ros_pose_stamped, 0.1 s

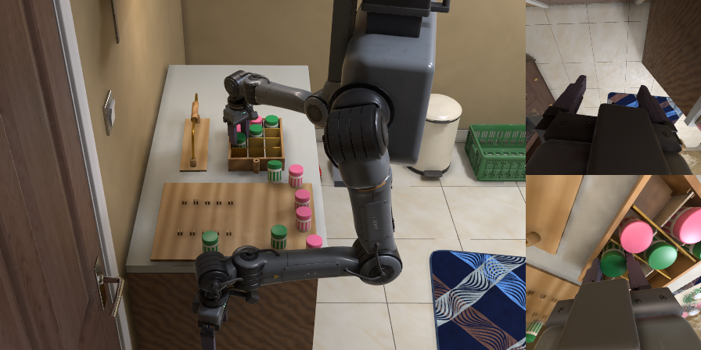R 463 -511 924, 0 0 -100, -52 -85 0, 45. L 310 344 972, 0 0 -100, 0 -100 0, 94. Base. Camera -6 1328 2253, 16 -77 -62, -98 -21 1
right_pose: {position: {x: 0.4628, y: -0.5110, z: 0.9245}, orientation: {x: 0.962, y: -0.273, z: -0.001, w: 0.000}}
right_gripper: {position: 0.0450}
left_pose: {position: {x: 0.3102, y: 0.3442, z: 0.9721}, orientation: {x: -1.000, y: 0.000, z: 0.000, w: 0.000}}
left_gripper: {position: 0.0940}
base: {forward: 0.0000, left: 0.0000, turn_left: 0.000}

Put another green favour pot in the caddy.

right_pose: {position: {x: 0.4626, y: -0.5104, z: 0.9187}, orientation: {x: 0.962, y: -0.273, z: 0.000, w: 0.000}}
right_gripper: {position: 0.0411}
left_pose: {position: {x: 0.3101, y: 0.3441, z: 0.9723}, orientation: {x: -1.000, y: 0.000, z: 0.000, w: 0.000}}
